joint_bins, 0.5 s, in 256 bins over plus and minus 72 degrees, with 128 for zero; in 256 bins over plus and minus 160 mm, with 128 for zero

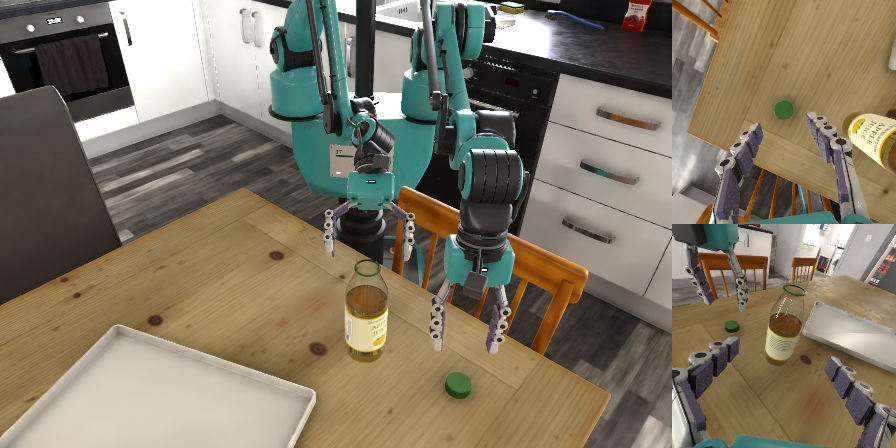R joints -27 44 159 -45 36 51, 676 34 130, 91 0 -42, 0 -100 0, 116. L joints 0 68 102 0 81 0, 821 183 101, 15 0 -99, 0 -100 0, 66. Torso joints 116. Camera 1331 40 665, -81 -7 -58, -8 100 -1

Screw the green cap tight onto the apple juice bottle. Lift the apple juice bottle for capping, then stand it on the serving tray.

134 143 120 134 124 121 255 128 139 134 127 127 128 145 128
